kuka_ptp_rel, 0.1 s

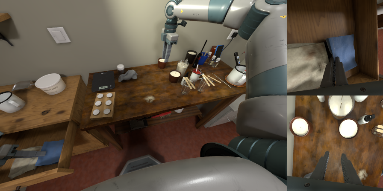R joints 113 39 -113 79 -71 86 -55, 695 -317 325, 0 0 -100, -100 0 0, 36. L joints 74 92 -110 99 123 -56 -13, 359 524 36, 0 -52 -85, 0 -85 52, 4. Torso joints 709. Base. Head -14 50. Camera 129 -17 676, 62 -16 -77, -25 -97 0

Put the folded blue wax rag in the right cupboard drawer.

L: PTP_REL {A1 -0.06, A2 -0.04, A3 0.02, A4 -0.14, A5 0.09, A6 -0.02, A7 -0.14}
L: GRIP(0.0)
